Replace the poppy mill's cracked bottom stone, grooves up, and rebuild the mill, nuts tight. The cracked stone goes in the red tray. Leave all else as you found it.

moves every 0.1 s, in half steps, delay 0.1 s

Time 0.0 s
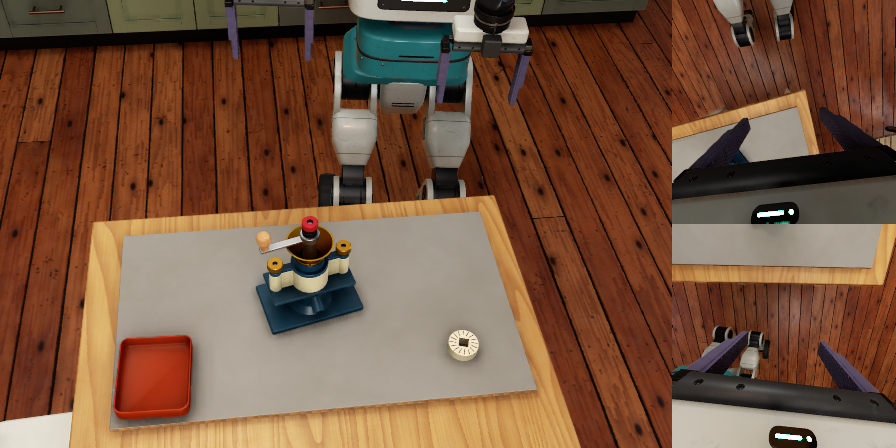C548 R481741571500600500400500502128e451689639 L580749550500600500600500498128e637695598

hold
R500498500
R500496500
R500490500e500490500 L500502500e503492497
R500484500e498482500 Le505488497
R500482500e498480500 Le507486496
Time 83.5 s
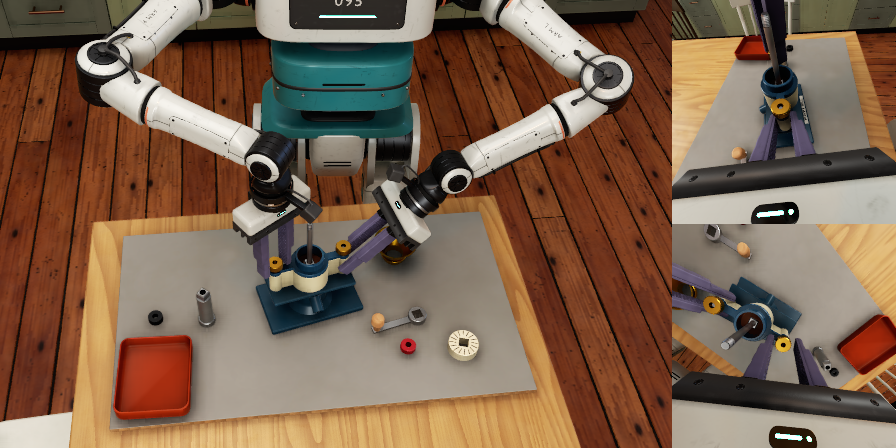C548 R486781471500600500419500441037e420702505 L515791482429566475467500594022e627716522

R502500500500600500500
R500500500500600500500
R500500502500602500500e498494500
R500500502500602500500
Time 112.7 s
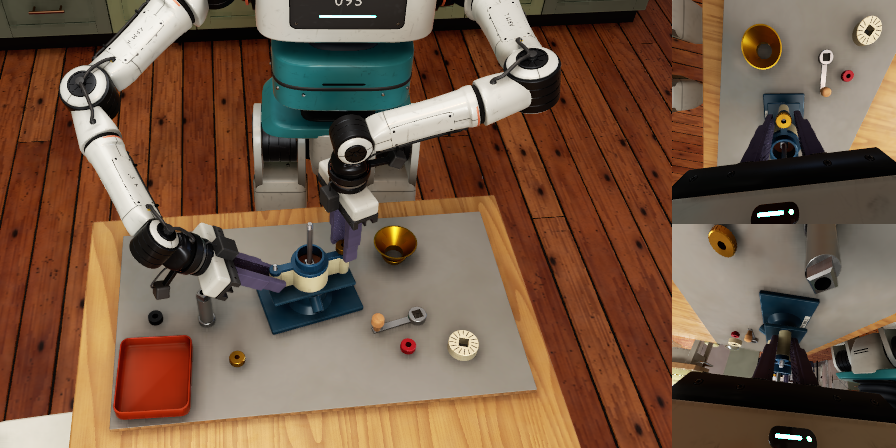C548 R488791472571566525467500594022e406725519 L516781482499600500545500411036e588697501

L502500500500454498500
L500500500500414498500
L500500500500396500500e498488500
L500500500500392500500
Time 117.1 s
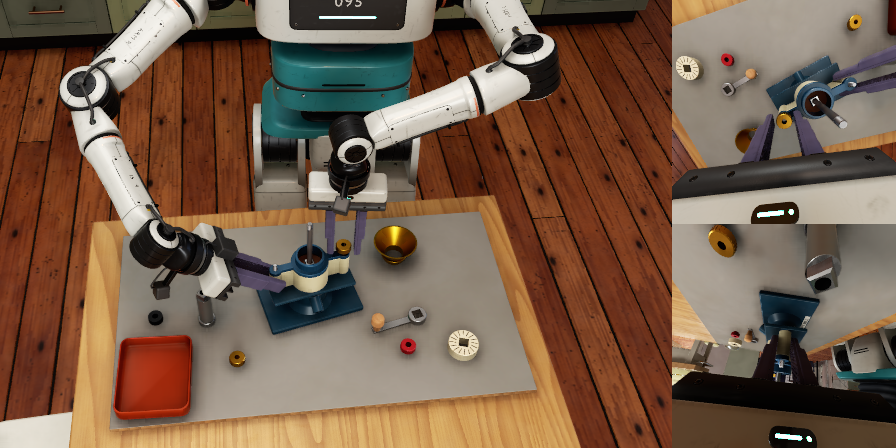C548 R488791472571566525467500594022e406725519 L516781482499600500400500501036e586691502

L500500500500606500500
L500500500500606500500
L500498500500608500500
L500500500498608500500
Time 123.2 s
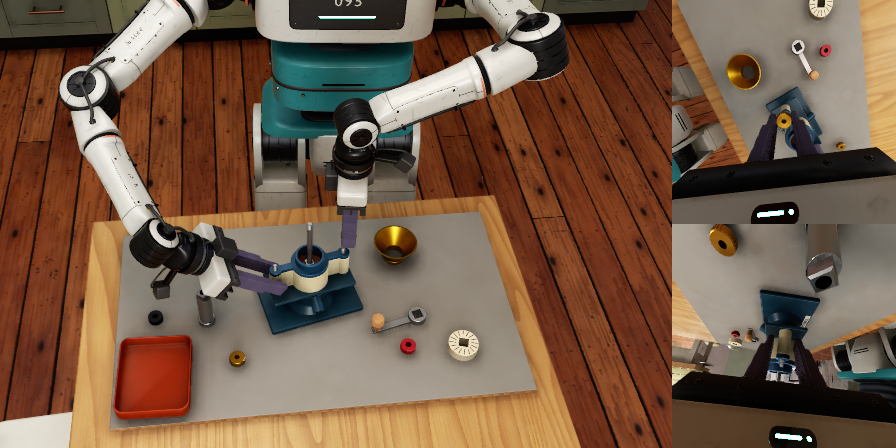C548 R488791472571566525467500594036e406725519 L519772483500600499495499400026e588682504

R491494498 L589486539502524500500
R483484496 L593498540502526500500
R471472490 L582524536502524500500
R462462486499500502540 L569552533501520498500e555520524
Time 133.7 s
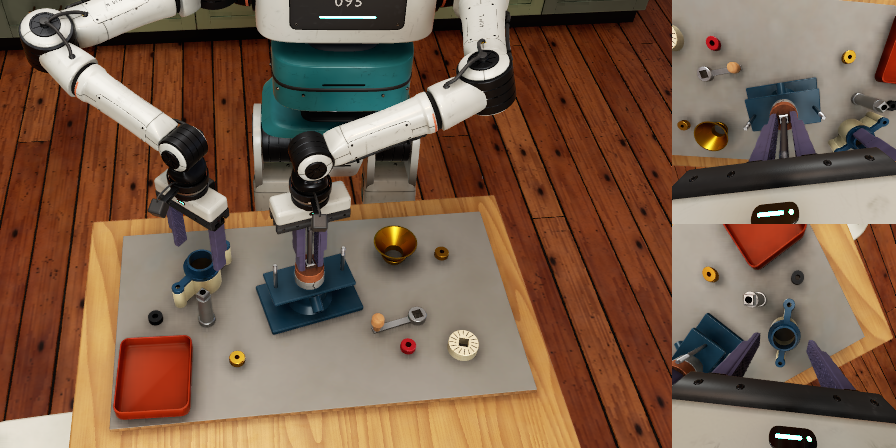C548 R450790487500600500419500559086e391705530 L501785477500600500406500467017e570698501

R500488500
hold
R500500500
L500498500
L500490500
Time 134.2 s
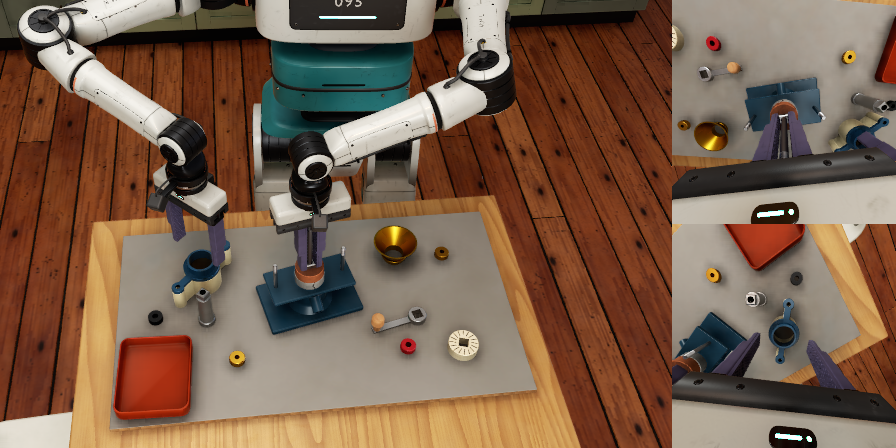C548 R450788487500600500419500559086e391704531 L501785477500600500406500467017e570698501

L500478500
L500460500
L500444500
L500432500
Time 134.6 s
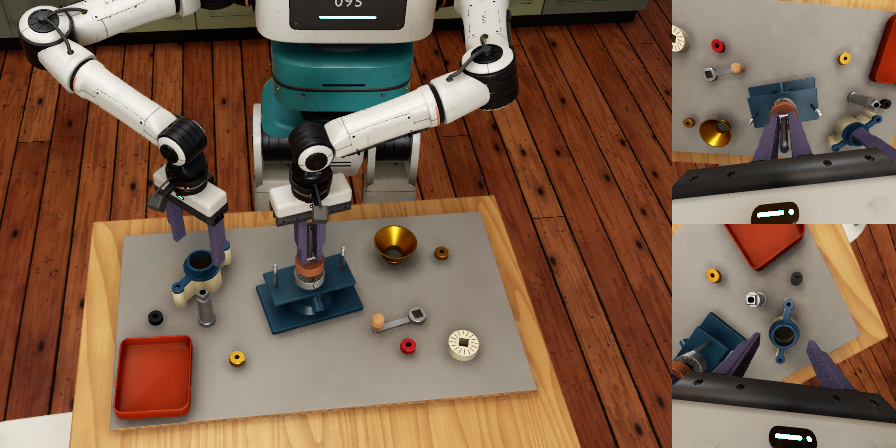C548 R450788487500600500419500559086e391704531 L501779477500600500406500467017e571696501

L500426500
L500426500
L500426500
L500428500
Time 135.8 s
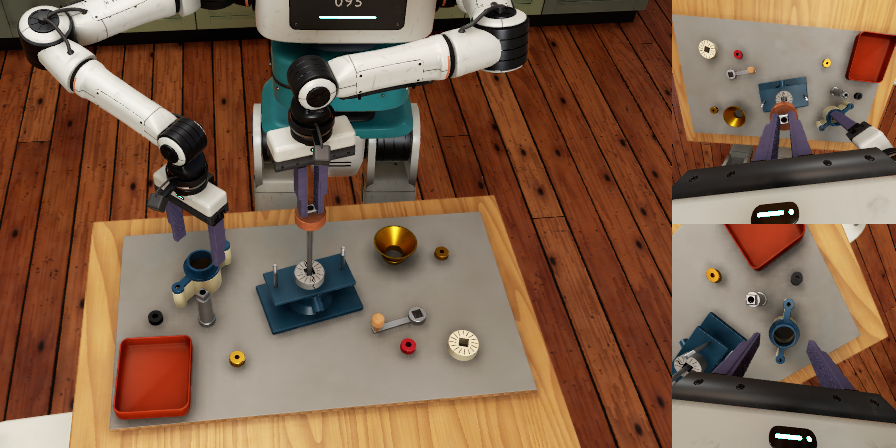C548 R450788487500600500419500559086e391704531 L501749477500600500405500467017e572680503

R532468495493482504500 L552482504
R545452492489474507500 L572486508
R561436488485466508500e536470459 L576508509
R573424485483460508500 L572538508502498500500
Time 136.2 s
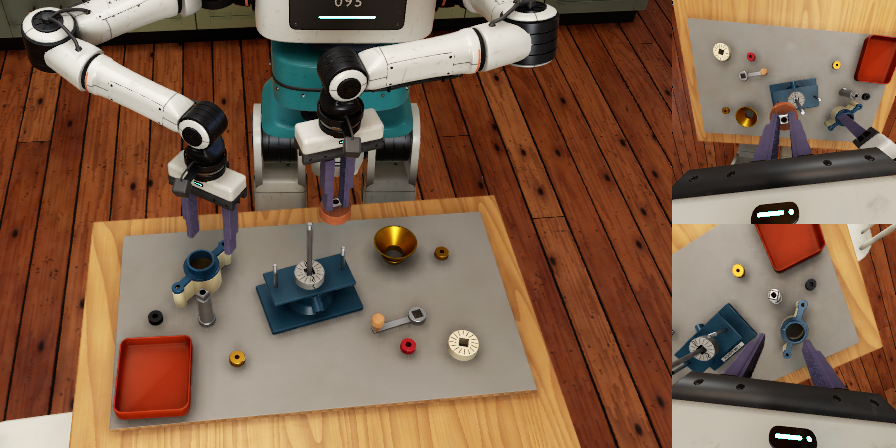C548 R458779486496600493411500545069e394702526 L514746478499600499406499467017e583678504

R576420484481456506500 L570564508e565522507
R578420484481456505500 L572580508
R580420483480458503500 L574588510
R581424485482458500500 L576590509
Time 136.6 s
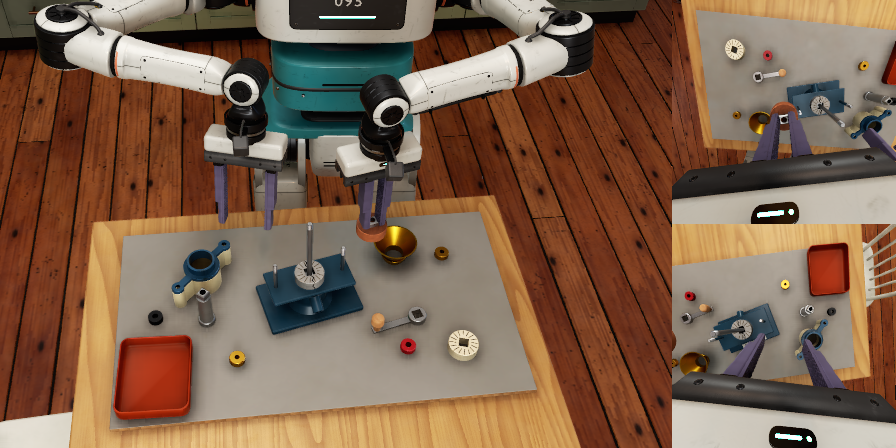C548 R475761482497597477401500513069e404693517 L530761480500600500406500466017e598683506

R577438486482460500500 L576590507
R571458488483462498500 L574588508
R569486486485464495500 L574588510
R563510489485468497500 L574588510
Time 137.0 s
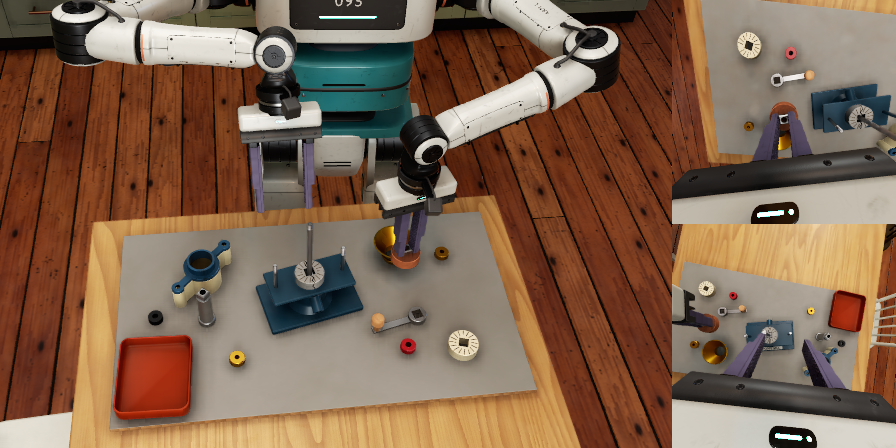C548 R492749479506593464402500483069e412687511 L547782481500600500406500466017e612693510

R548516493489476496500 L569584507
R528512496493486497500 L561576506e532526521
R512508497498494499500e501500498 L538564506
R502502500 L517554502500498500500
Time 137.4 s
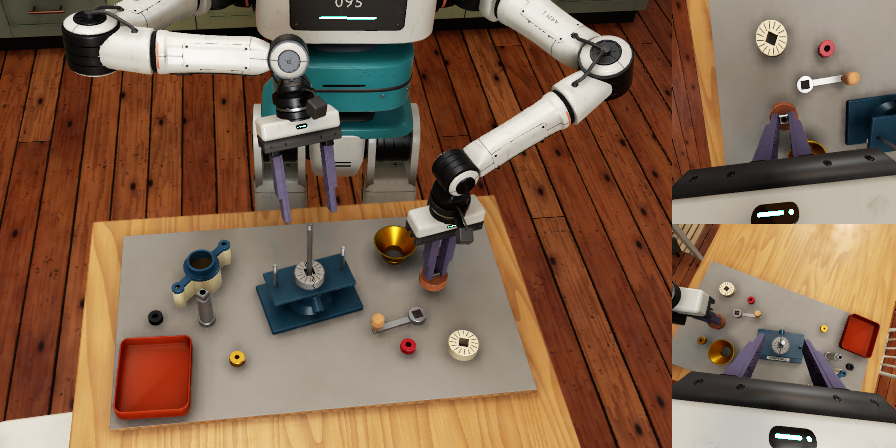C548 R501752477514590459406499467069e417689508 L561800483500600500406500466017e621701515

L506540499
L500526500
hold
L500506502
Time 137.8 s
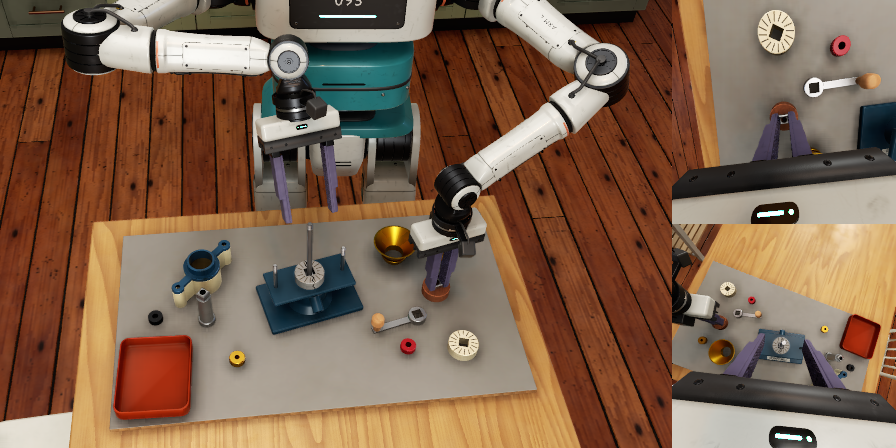C548 R501752477514590459406500467069e417688508 L562807483500600500406500466017e621705515

hold
hold
R500512498 L500506502500500500514
R500528498
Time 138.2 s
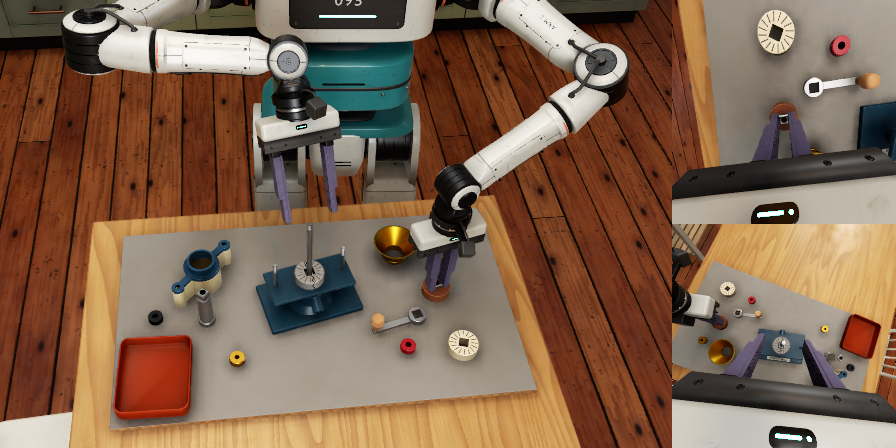C548 R501753477514590459406500467069e417688508 L562807483500600500406500466017e621705515

R500552498
R500570500
R500580500
R500584500
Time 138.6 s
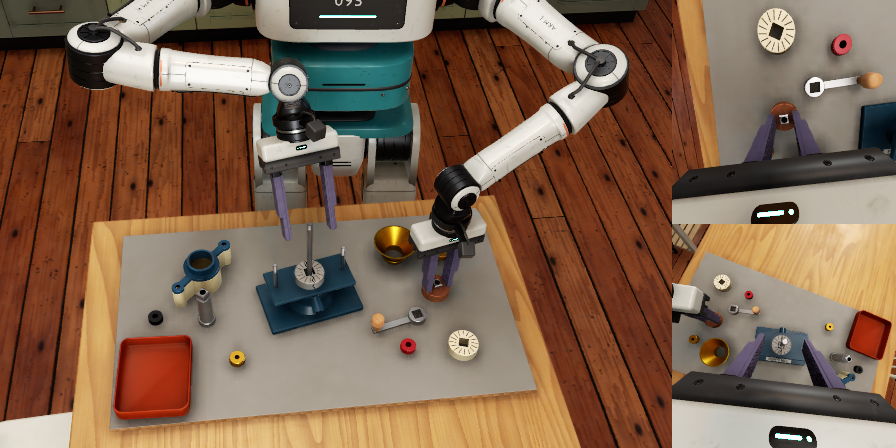C548 R501765477514590459406500467069e417694507 L562808483500600500406500466031e621706515

R500586500 L500490500
R500584500 L500478498500502500538
R500574500 L499462496502508501500
R500564500 L500456492504516501500
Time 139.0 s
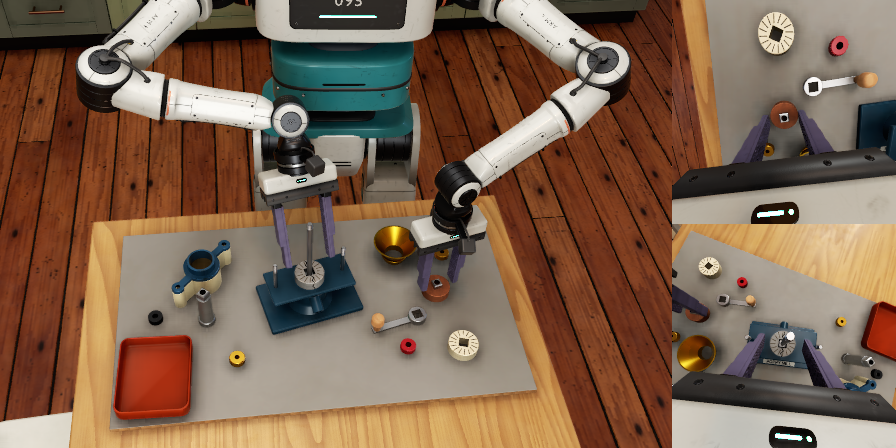C548 R501784477514590459406500467069e418705506 L562804483500600500406500467063e621704515

R500546500 L503470485507534503500
R500528500500500498460 L504488474511552502500
R500512500500500500460 L507500470515566501500
R498504500500500500460 L510506465516576498500
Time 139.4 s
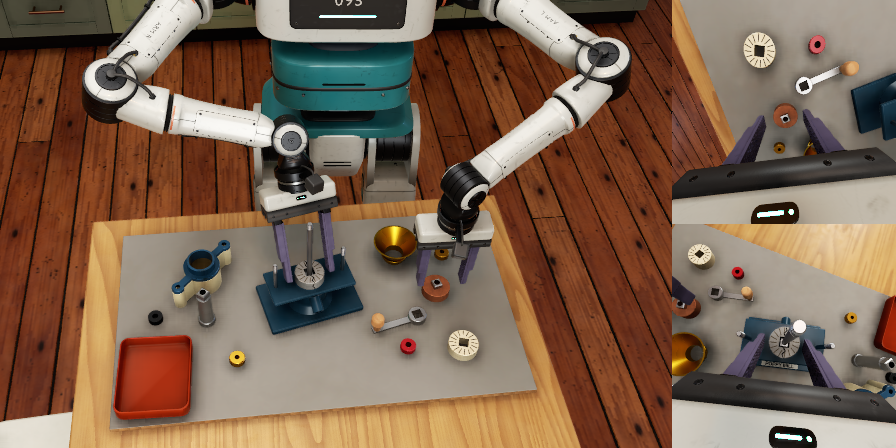C548 R501793477514590459406500467069e419711506 L563799479499600505400500491069e620702515

R500500500 L512506462516580496500
R500500500500500500460 L512504464515580494500
R500500500500500500490 L512504462514580491500
R500500500500500500490 L513504460512580489500
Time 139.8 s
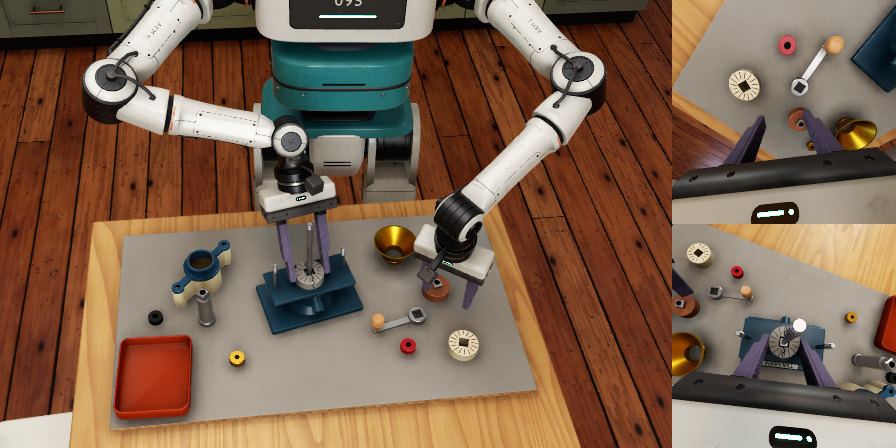C548 R501793477514590459406500467054e419711506 L566800470510598517416500555069e610705508

R500500500500500500490 L515504458509580488500
R500498500 L516504455509578486500
R500488500 L514504454507578484500
R500474500 L514504454503578485500
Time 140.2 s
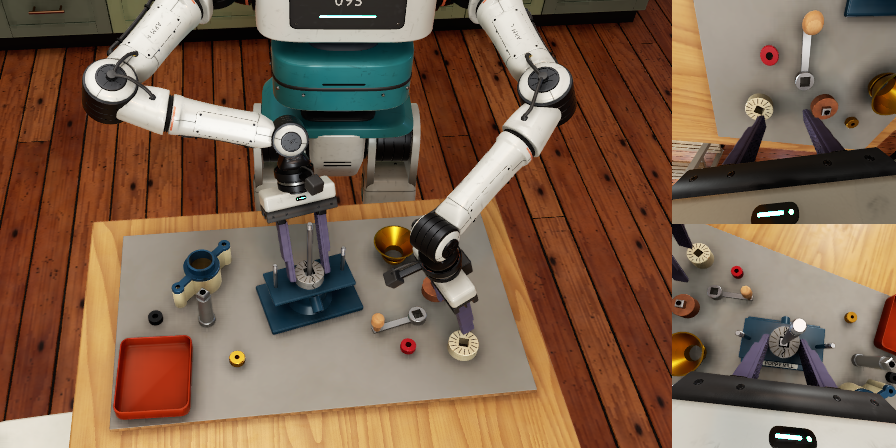C548 R501793477514590459405500467054e419711506 L569801461530595513463500593069e596707504

R500454500 L513502458501570487500
R500436500 L510500465499558488500
R500424500e496452499 L504500474498540490500
R500420500e494448499 L501502485499524494500
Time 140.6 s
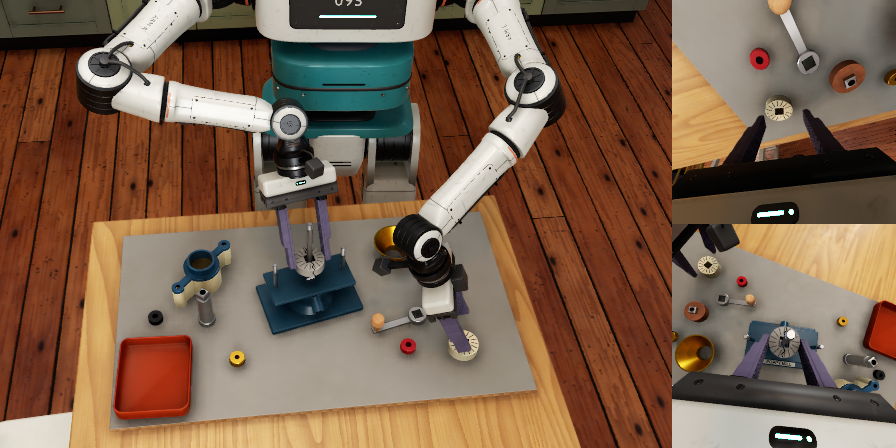C548 R501782477514590459406500467054e418706506 L571801452541591495511500599069e591706502

R502418500 L500500492
R500420500 L501500498500502500500
R500422500
R500426500
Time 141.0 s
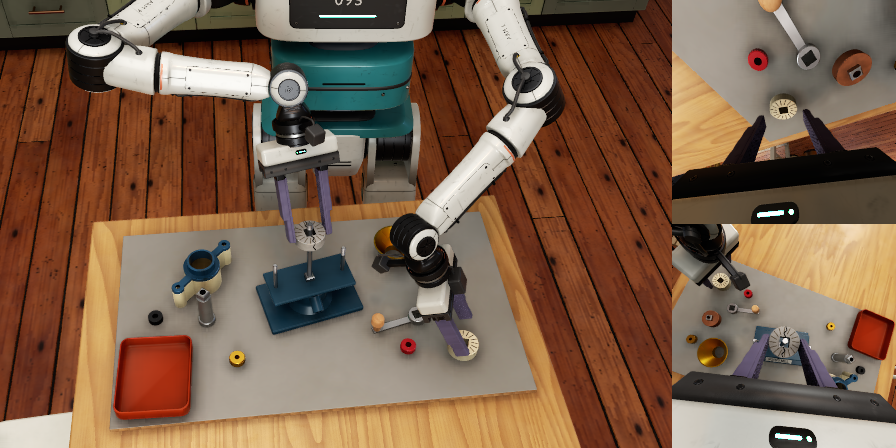C548 R501764477514590459406500467054e417695507 L571802451543590492518500598069e590706502

R500444500
R500464500
R501482498
hold
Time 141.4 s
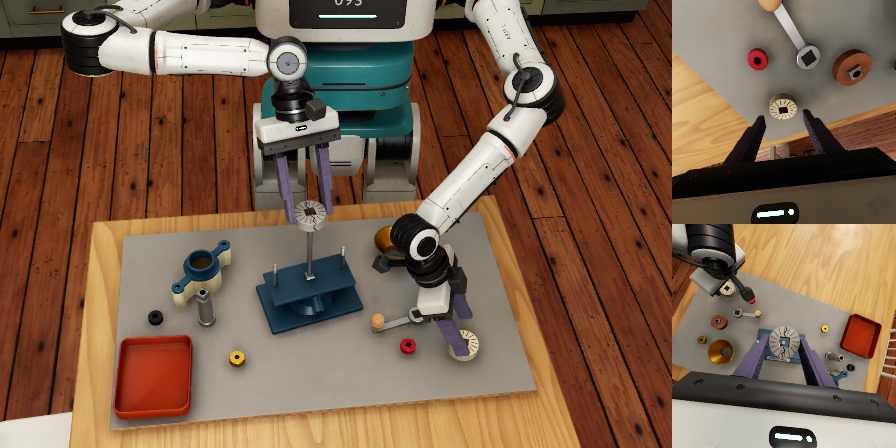C548 R501753477514590459406500467054e417689508 L571802451542590492518500598069e591706502

hold
hold
R490496494500502500500 L500508500
R478490487500504500500 L502520500
R461484474500510500500 L500532500
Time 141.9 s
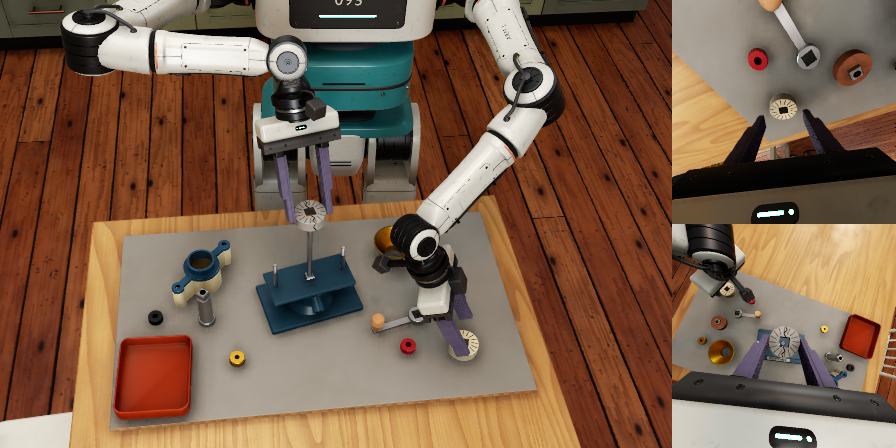C548 R500752477514590459405500468054e416689508 L571802451542590492518500598069e590706502

R444482462498514500500 L500536500
R430494453498518500500 L500530500
R422514446500520500500 L500520500500500500460
R422540446500520500500 L500510500500500500460
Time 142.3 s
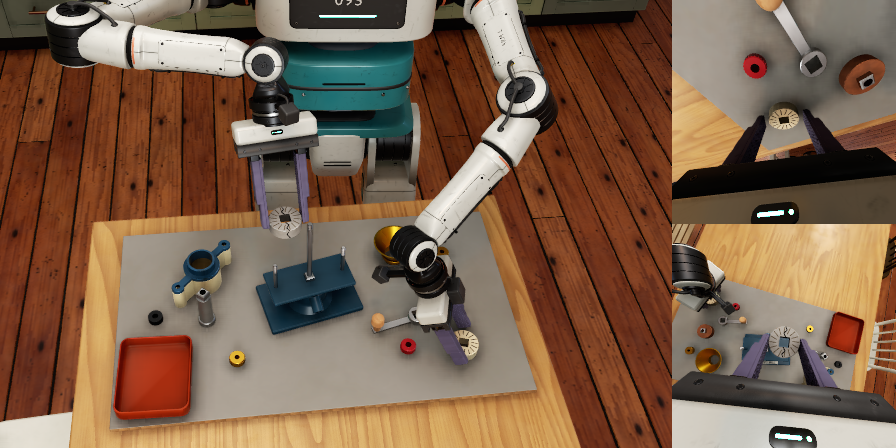C548 R491749470511590458403500475054e409689513 L572809451543590492518500598069e589711502

R427560449498520500500 L500504500500500500460
R427570451498520500500e474526520
R430570453500520500500 L500500500500500500460
R430568453500518500500 L500500500500500500490
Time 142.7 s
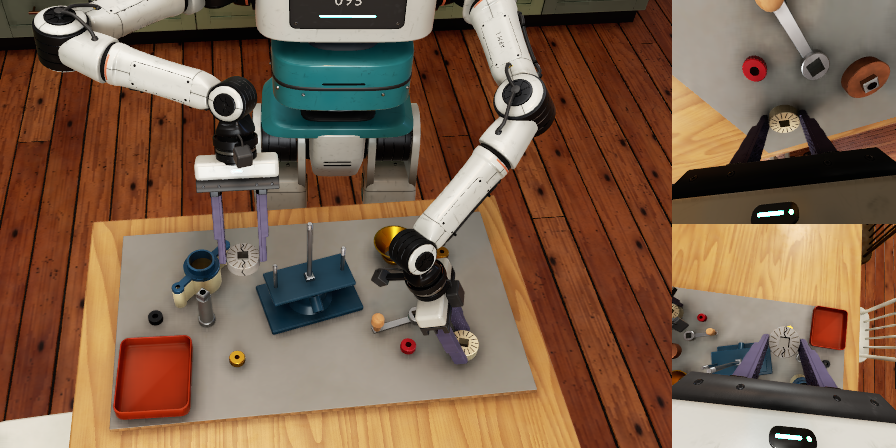C548 R472762457503590456400500493054e402695518 L572811451543590492518500598054e588712502

R428570453500518500500 L500500500500500500490
R427570451498520500500 L500500500500500500490
R429570451498520500500 L500498500
R430570453500518500500 L500492500
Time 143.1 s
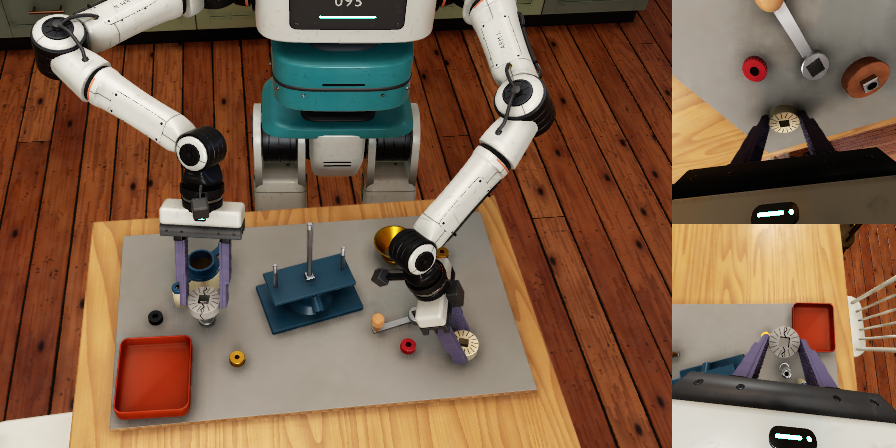C548 R455777446497590457400500508054e399701520 L572811451543590492518500598054e588712502

R432568454500518500500 L500484500
R439560459498516500500 L500476500
R449550467498514500500 L500468500e503472497
R466532477498510500500 L500470500e503478497
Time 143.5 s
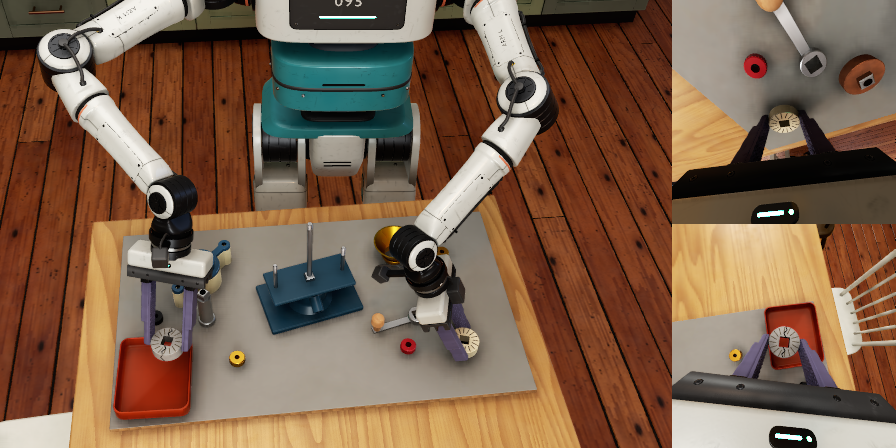C548 R440793436491590458402500521054e401708520 L572808450543590492518500598054e589710502

R480518486 L500480500e504490499
R492508494500502500500 L500492502e500492500
Le500498500
hold
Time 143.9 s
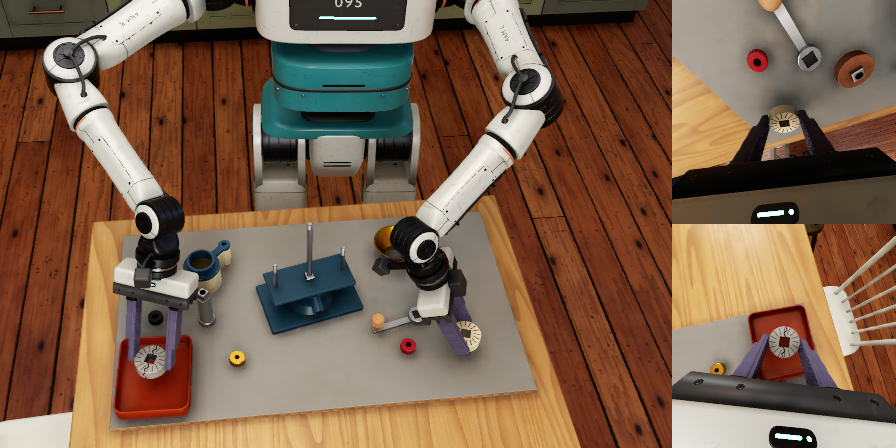C548 R435798433489590458403500526054e402710519 L572803451543590492518500598054e590706502

hold
hold
L500498500
hold
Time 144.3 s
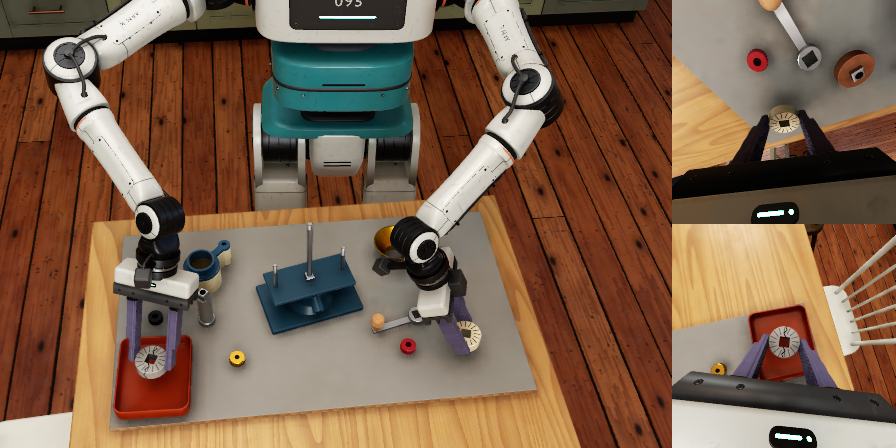C548 R435798433489590458403500526054e402710519 L572803451543590492518500598054e590706502

R502498500
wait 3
R500510500 L493492504500504500500
R498524500 L483482508500508500500
R499540502 L468464512500514500500
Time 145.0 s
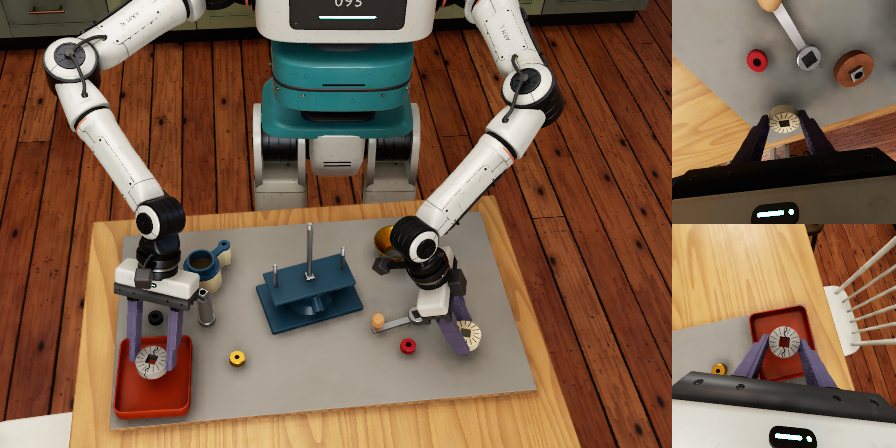C548 R435799433489590458403500526054e402711518 L571802451542590492519500598054e590706502

R499550502 L453448517500520500500
R500540500 L438434523502528500500
R500524500 L426426525502532500500
R500510500 L422422528500532500500
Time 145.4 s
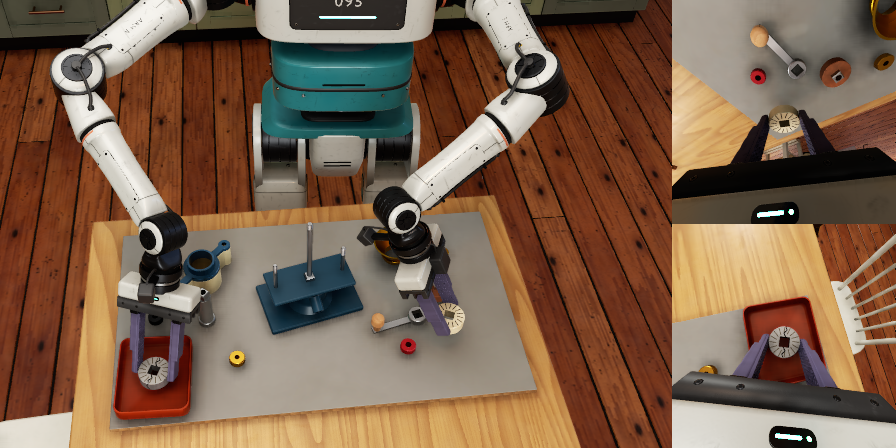C548 R435808433489590458403500526054e404715517 L561792454540590485534500594054e590698502

R500504502 L423420530500532500500
L423420530502534500500
L422422528502534500500
L422422526500532500500
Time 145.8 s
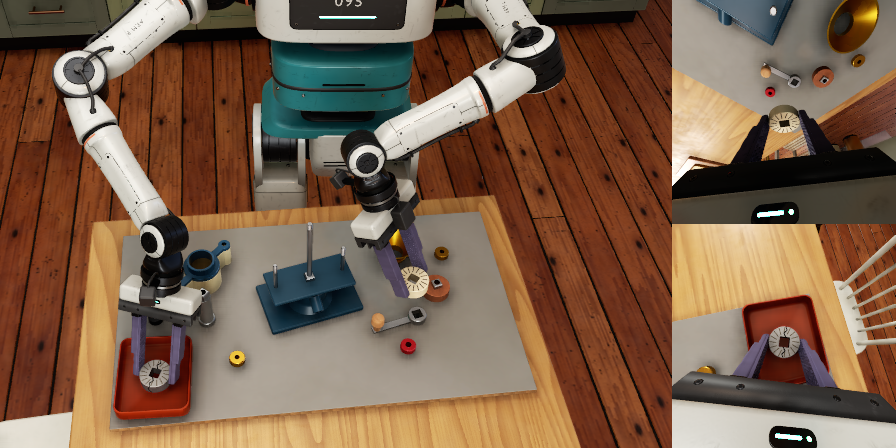C548 R435809433489590458403500526054e405716517 L544774461535590475557500582054e586687502

L422422528500532500500
L422424528500534500500e466450512
L422430528500534500500e464456512
L420452529500532500500
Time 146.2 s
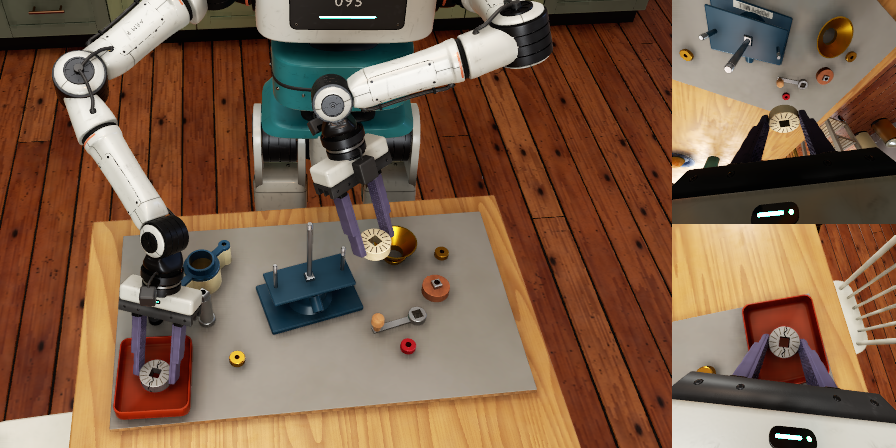C548 R435809433489590458403500526054e405716517 L526757468528590467577500564054e579676504

L419478531500532500500
L422500528500532500500
L432514524500528500500
L453516517500520502500
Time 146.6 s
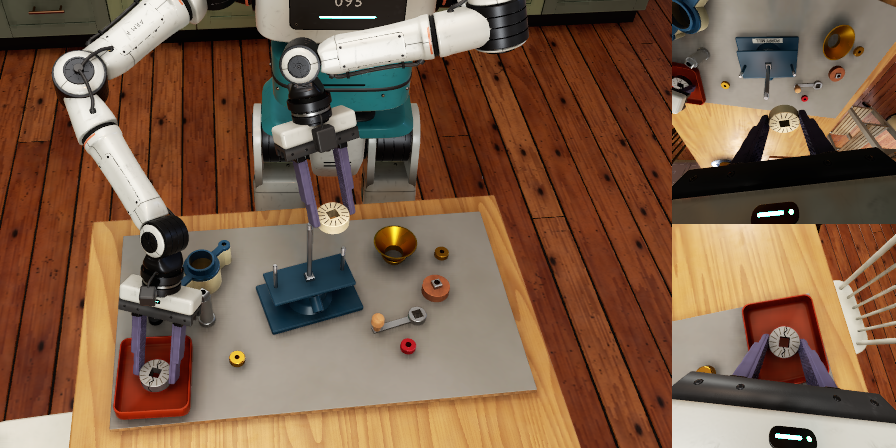C548 R435809433489590458403500526054e405716517 L509750474519590461590500543054e569673506

L472510511500512502500
L487506505
hold
L500500500500500500500
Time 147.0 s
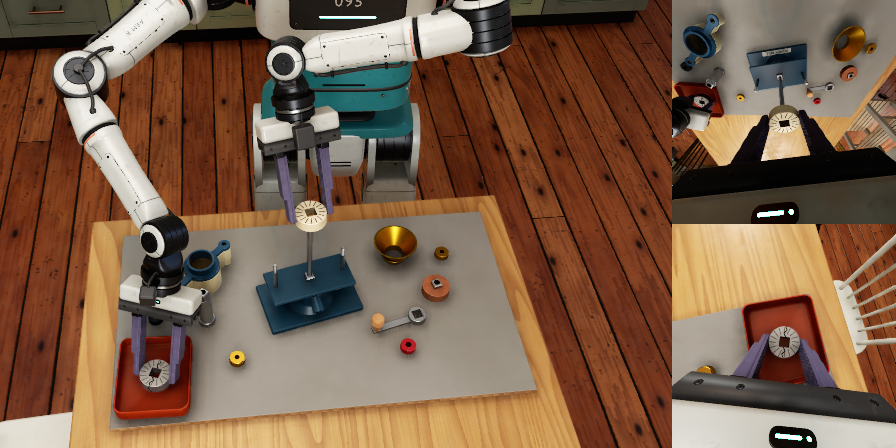C548 R435809433489590458403500526054e405716517 L501753477514590459594500533054e564675506

hold
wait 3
R498502499
hold
R500502500
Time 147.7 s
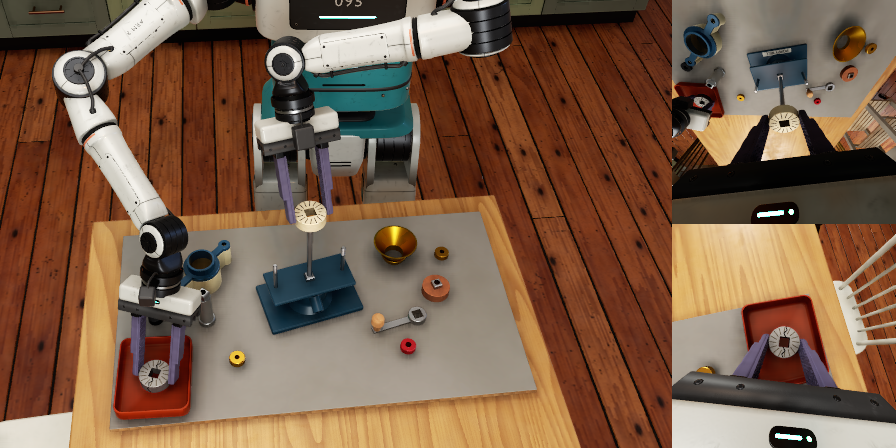C548 R435809433489590458403500526054e405716517 L501753477514590459594500533054e564675506

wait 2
R500502500500500500511 L501506498
L501516498
L500522498
L498528500
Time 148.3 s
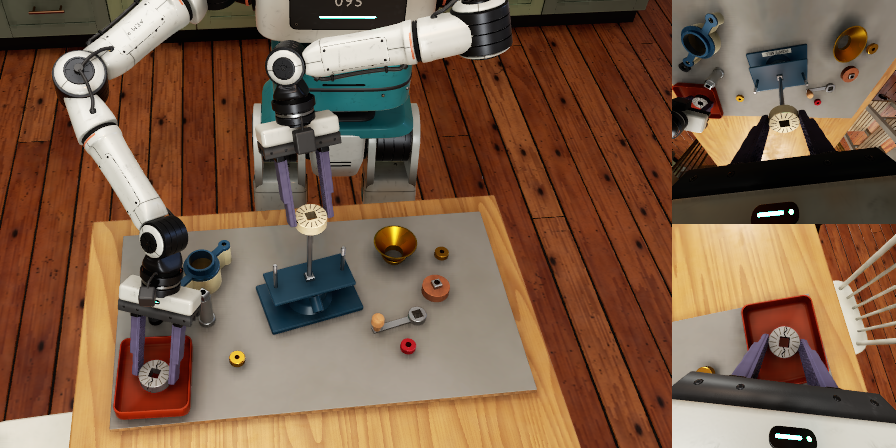C548 R435810433489590458403500526065e405716517 L501755477514590459594500533054e565676505

R500500500 L500542500
R500498500 L500558500
R500488500 L500568500498502500500
R500472500 L500572500
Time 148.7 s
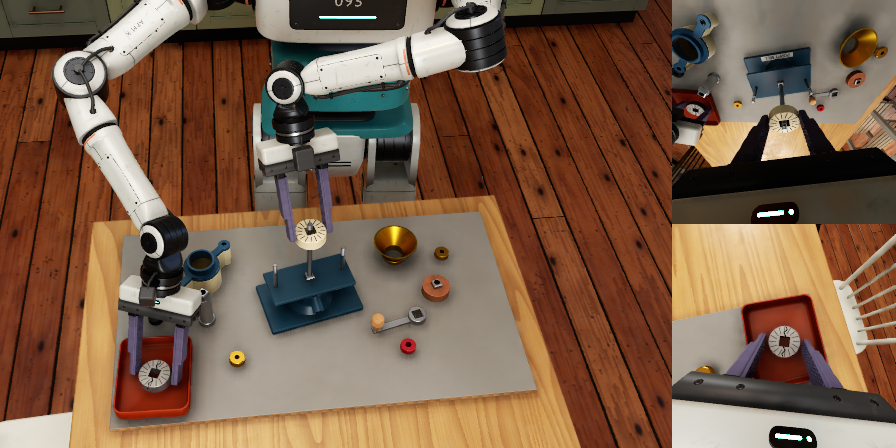C548 R435810433489590458403500526065e405716517 L501766477514590459594500533054e563681504

R500450500 L498572500
R501434506502502500521 L498570500
R506434525506504499500e483462508 L500566502
R513442548512508497500 L500560500
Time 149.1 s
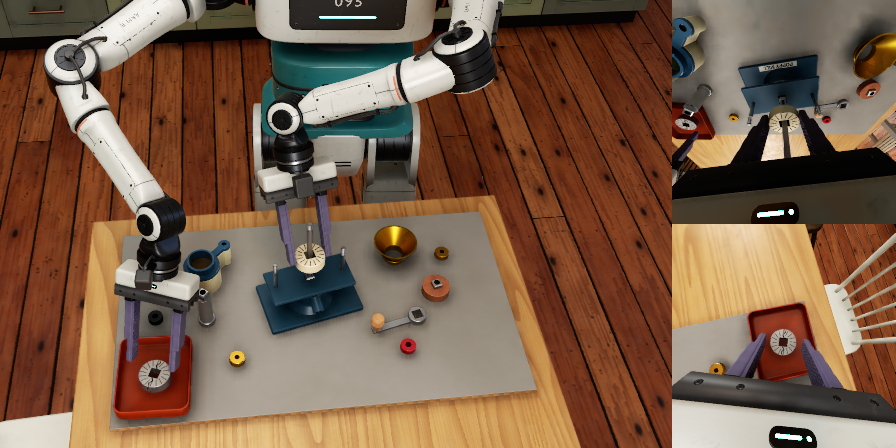C548 R435798434489590459404500527065e402711519 L501783477514590459594500533054e560690503

R519450574517516494500 L500544500
R525456597523520493500 L500530502
R527460609525520492500 L500520500
R530468612526522490500 L500516500
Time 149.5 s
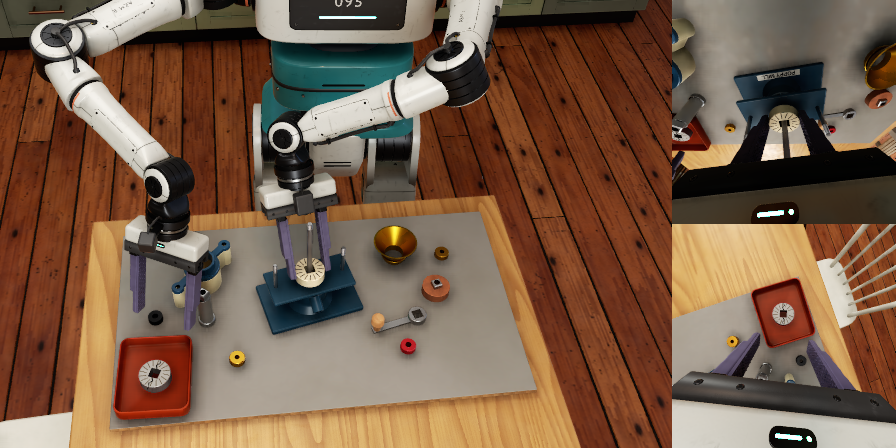C548 R439788449489595470407500536086e397704522 L501791477514590459594500533054e558696503

R531492614526522488500
R532514614525522486500 L500502498
R527528600524520486500e488504517
R522534579518516490500
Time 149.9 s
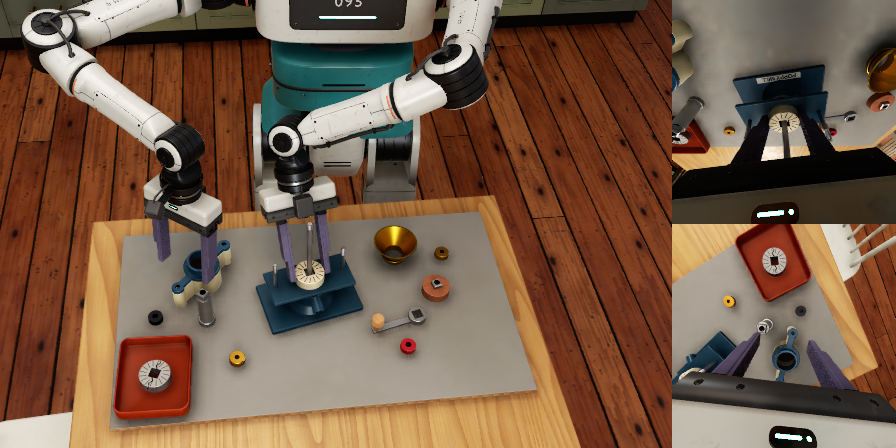C548 R447786476495599491415501553086e393704528 L501793477514590459594500533054e558697503

R517526554513512493500
R510516535509508496500
R506508515
hold
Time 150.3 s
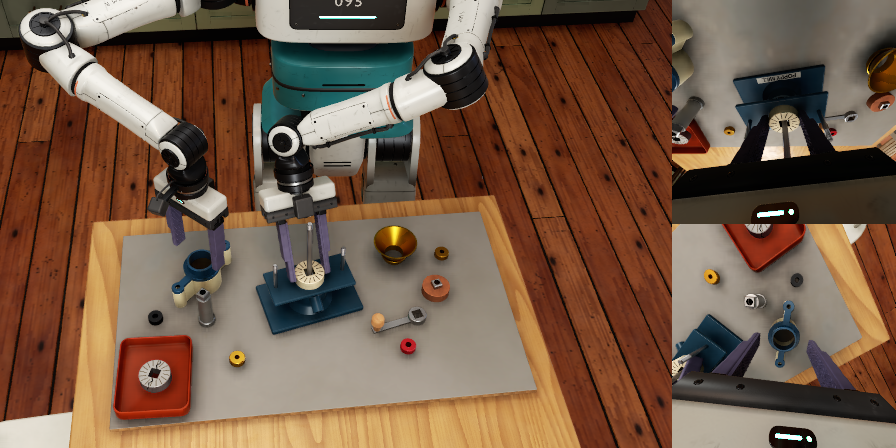C548 R450791487499600500419500559086e391705530 L501793477514590459594500533054e558697503

hold
hold
R500508500 L501500498500500500515
R500518500
R500534500
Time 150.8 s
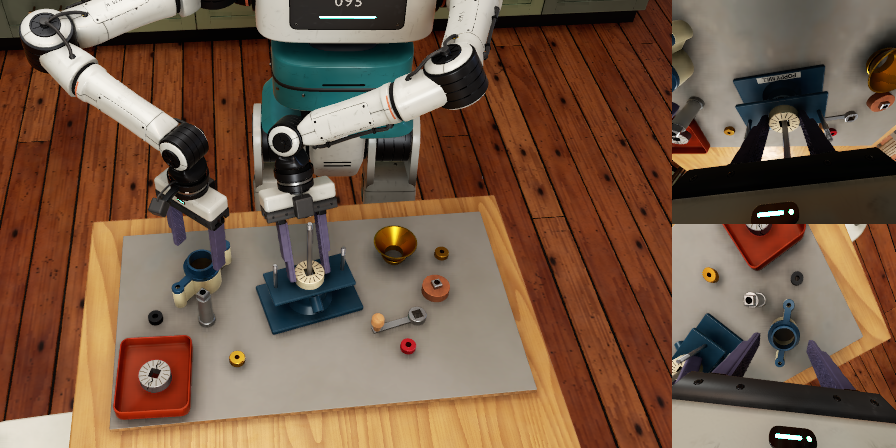C548 R450791487500600500419500559086e391705530 L501793477514590459594500533054e558697503

R500546500
R500546500
R500540500 L499498502
R500530500 L500488502
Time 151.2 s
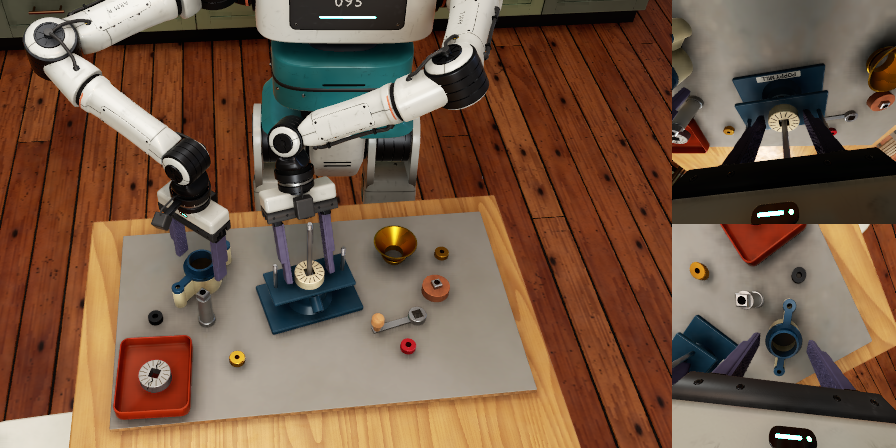C548 R450800487499600500419499559086e393709529 L501793477514590459594500533069e558697503

R500518500500500498460 L500474500
R500508500500500498460 L500452500
R500502498500500500460 L500434500
L500426500
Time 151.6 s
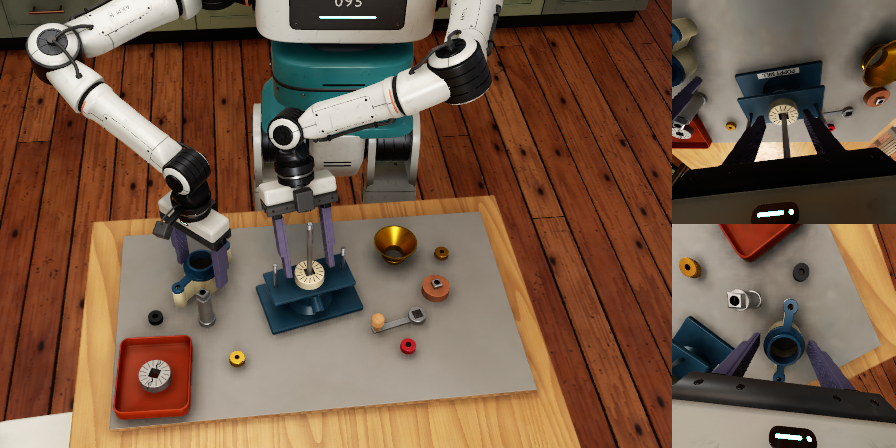C548 R450805487500600500419500559086e393711529 L501787477514590459594500533069e559693503

L500426500
R500500500500500500460 L500424500
R500500500500500500490 L500424500
R500500500500500500490 L502424500
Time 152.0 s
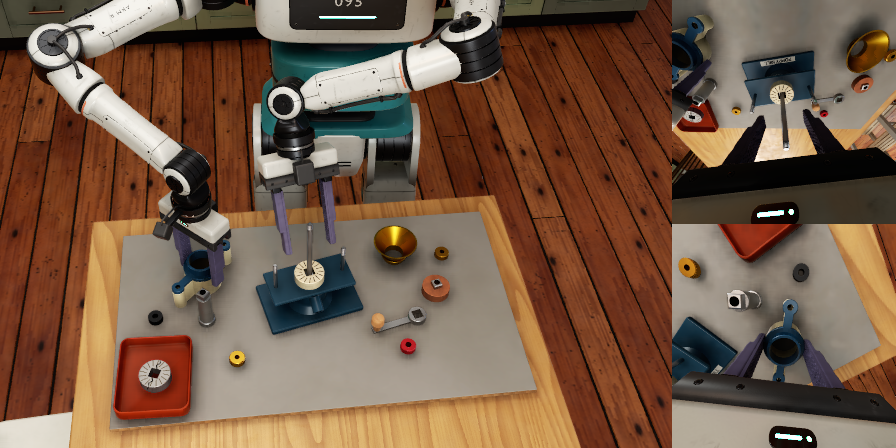C548 R450805487500600500419500559068e393711528 L501773477514590459594501533069e562684503

R500498500500500500490 L502424500
R500492500 L500428500
R500484500 L500434500500496500462
R501470498 L508452500502488500500
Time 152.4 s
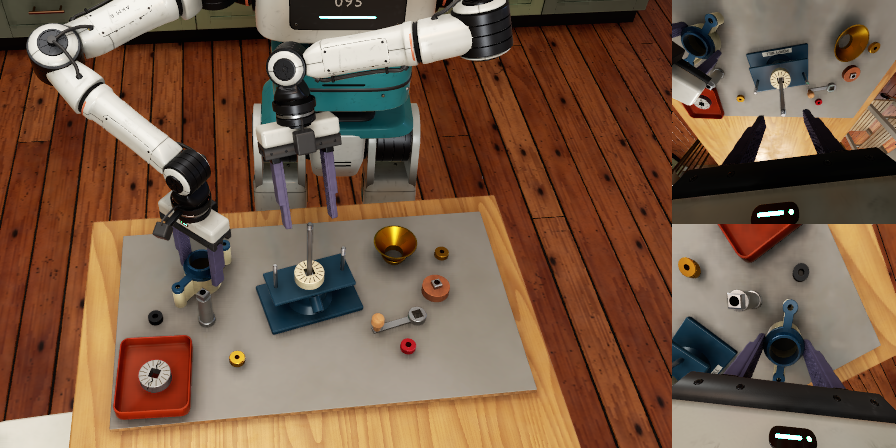C548 R450805487500600500419500559068e393711528 L501754477514590459595500533069e565675505

R502462500 L519474502502478500500
R500464500 L532490505505462503500
R500474500 L545498508507444504500
L556506510508430506500
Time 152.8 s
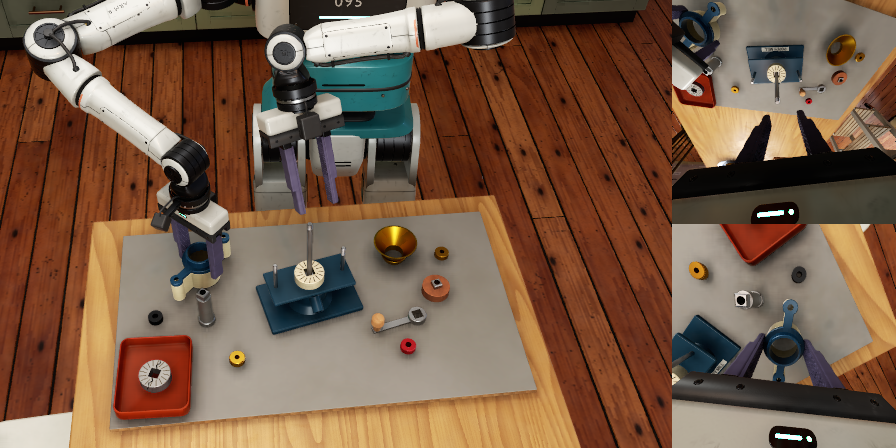C548 R450799487500600500419500559068e392708530 L505746477520591464587500549037e566672506

R500494500 L560512511508422508500
L560522513506418509500
L560534513504416509500e539516493
L558548511503416512500e552522492
